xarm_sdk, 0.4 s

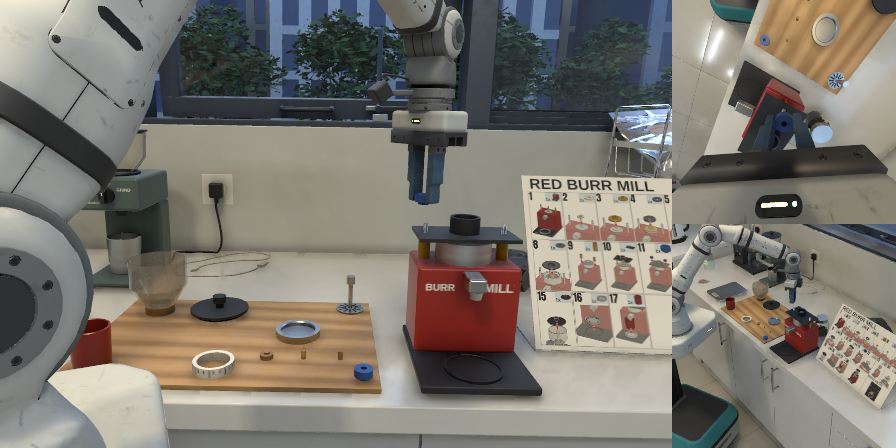R 561 306 1051, 0 1 -100, -19 98 1, 25. Base. Camera 154 -308 1158, 39 90 -21, 92 -39 2
arm.set_servo_cartesian([561.5, 305.6, 1050.5, 179.6, 0.1, -169.2])
arm.set_gripper_position(194)
base.move(0.0, 0.0, 0.0)

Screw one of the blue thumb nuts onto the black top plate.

arm.set_servo_cartesian([566.4, 306.5, 1049.0, 179.5, 0.3, -168.6])
arm.set_gripper_position(122)
base.move(0.1, 0.0, 0.0)
